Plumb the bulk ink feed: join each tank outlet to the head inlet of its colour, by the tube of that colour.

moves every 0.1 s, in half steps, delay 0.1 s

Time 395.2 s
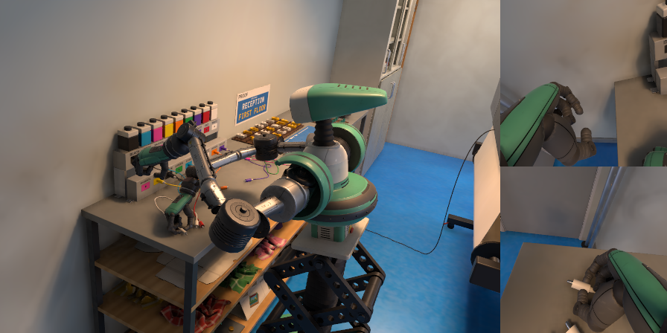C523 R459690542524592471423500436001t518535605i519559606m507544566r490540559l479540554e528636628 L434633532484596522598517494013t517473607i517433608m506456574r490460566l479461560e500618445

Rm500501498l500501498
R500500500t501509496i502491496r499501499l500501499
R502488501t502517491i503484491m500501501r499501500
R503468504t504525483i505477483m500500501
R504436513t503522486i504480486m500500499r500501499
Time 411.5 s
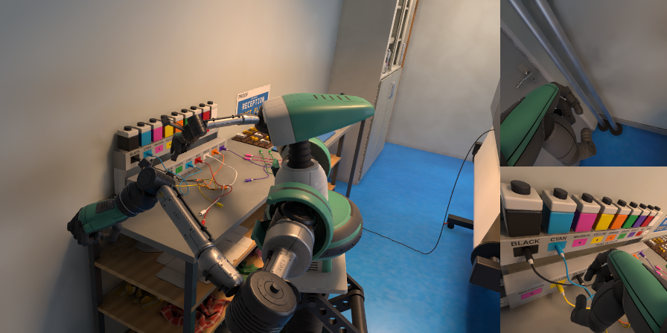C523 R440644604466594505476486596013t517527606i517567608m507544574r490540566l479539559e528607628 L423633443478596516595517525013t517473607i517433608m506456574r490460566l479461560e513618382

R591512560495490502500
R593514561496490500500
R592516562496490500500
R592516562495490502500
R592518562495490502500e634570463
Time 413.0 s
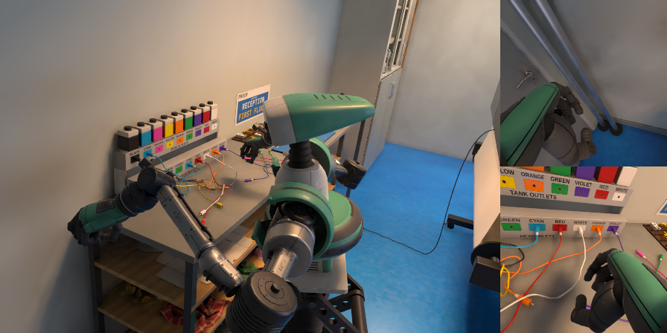C523 R511663652465592482451498587013t517527606i517567608m507544574r490540566l479539559e610646601 L423632442478596516595517525013t517473607i517433608m506456574r490460566l479461560e513618382

R553554536498494499500e541416481 Le498500499
R542556528e533396492
R527548518e518432496
R512536506e505474498
R504520502e500496500
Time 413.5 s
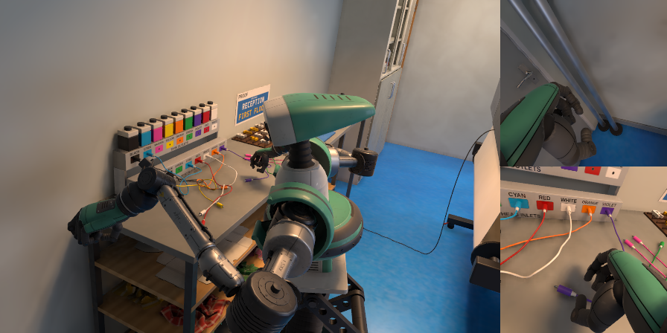C523 R522677660466592480447499585013t517527606i517567608m507544574r490540566l479539559e618631596 L423633442478596516595517525013t517473607i517433608m506456574r490460566l479461560e513618382

R500508500e500500500
Re500502500
hold
hold
R495504497t500501500i500499500
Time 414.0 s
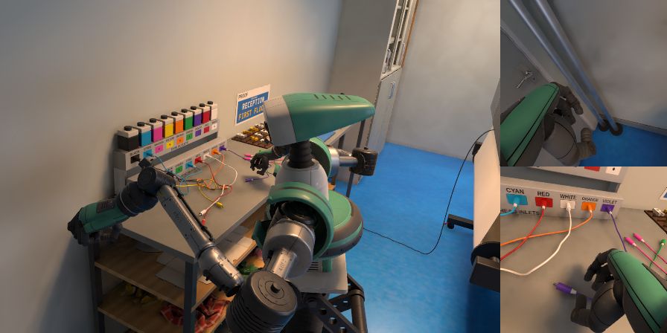C523 R522679660466592480448499585013t517527606i517567608m507544574r490540566l479539559e618630596 L423632442478596516595517525013t517473607i517433608m506456574r490460566l479461560e513618382

R487512495t500504499i500496499m500500499r500500499l500500499e495492511
R479524492498498499500t500501500i500499500m499500500r500500501l501500500e494480517
R476536490t500504499i500496499m500500499r500500499l500500499e486470527
R479540492t500499500i500499500m500500501r500500501l500500501e487466525
R488534494t501503499i501496499m500500499r500500499l500500499e487476520
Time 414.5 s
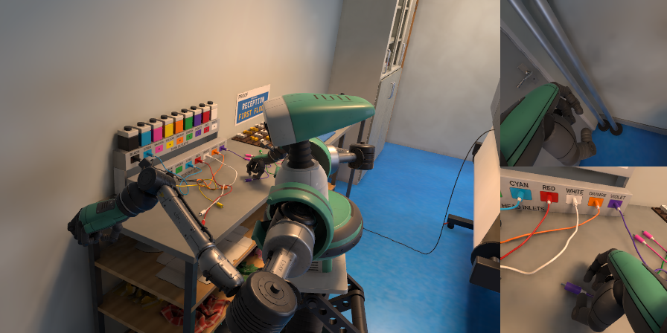C523 R517685658467592479447501585008t517531605i518563607m506544573r490540565l479539559e616627599 L423633442478596516595517525013t517473607i517433608m506456574r490460566l479461560e513618382

R493526496t500499501i500500501m500500501r500500501l500500501
R496516498t500501500i500498500m500499500r499500500l501500500
R500508500t500501501i500500501m500500501r500500501l500500501
Rt500502500i500498499
Rt500500501i500500501
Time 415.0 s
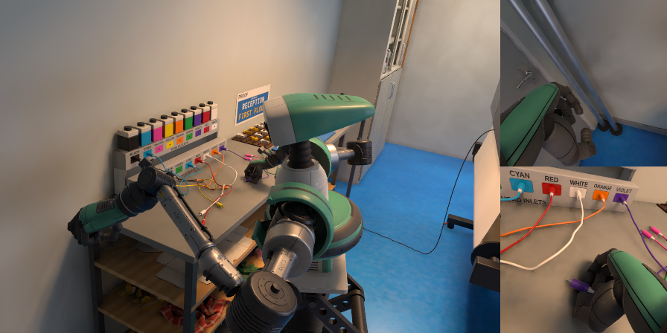C523 R516690657467592479447500585006t518532606i518562607m506543574r490540566l479539559e615624602 L423633442478596516595517525013t517473607i517433608m506456574r490460566l479461560e513618382

Rt500502501i500497501
Rt500504501i500496501
Ri501495500
Rt500500499i500499499
Rt500502498i501497498m500500499r500500499l500500499
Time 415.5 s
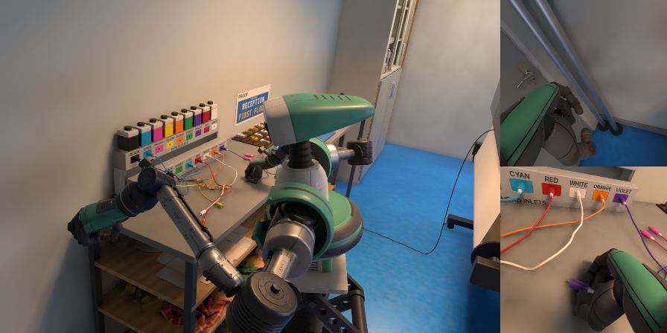C523 R516689657467592479447500585003t518534607i518559609m506544574r491540566l479539560e615624602 L423633442478596516595517525013t517473607i517433608m506456574r490460566l479461560e513618382

Rt500505496i501494496m500500497r500500497l501500497
Rt500507497i501493497
Rt501507497i501493497m500500497r500500497l501501497
Rt501504499i501496499m500500497r500500497l501500497
R500500500t501505498i501495498m500500497l500500498
